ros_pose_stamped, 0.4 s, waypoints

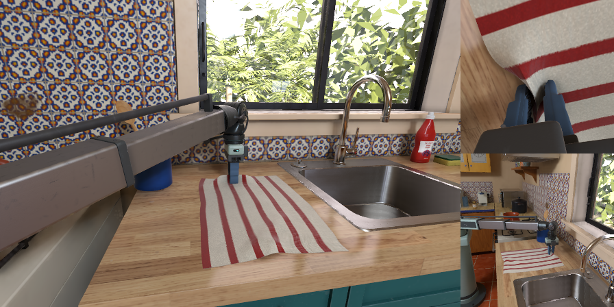R 834 -702 13, -2 0 -100, -100 2 2, 18. Camera 139 -561 292, 95 -18 -26, -18 -98 2
pose: {position: {x: 0.8345, y: -0.7019, z: 0.0129}, orientation: {x: 0.698, y: -0.716, z: -0.008, w: 0.008}}
gripper: {position: 0.0178}

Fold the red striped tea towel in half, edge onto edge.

pose: {position: {x: 0.8355, y: -0.7014, z: 0.0131}, orientation: {x: 0.698, y: -0.716, z: 0.000, w: -0.002}}
gripper: {position: 0.0027}
